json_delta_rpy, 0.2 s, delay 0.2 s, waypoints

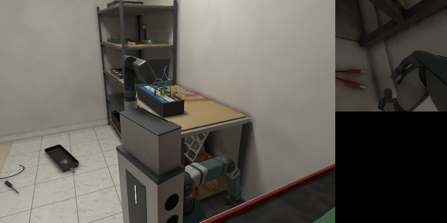R 685 9 146, 14 -26 -95, 93 37 4, 14, tips 17 27 106, 17 67 108, 6 43 74. Base. Camera -482 -572 1339, 60 72 -35, 77 -64 0

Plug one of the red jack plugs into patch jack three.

{"arm": {"position": {"x": 0.2, "y": 0.0, "z": -35.1}, "rotation": {"roll": 0.1, "pitch": -0.2, "yaw": 0.1}, "thumb": {"thumb_x": 0.0, "thumb_y": -0.3, "thumb_z": 0.4}, "index": {"index_x": -0.5, "index_y": -0.5, "index_z": 0.0}, "middle": {"middle_x": 0.0, "middle_y": 0.1, "middle_z": -0.5}}, "base": {"forward": 0.4, "left": 0.0, "turn_left": 0.0}}
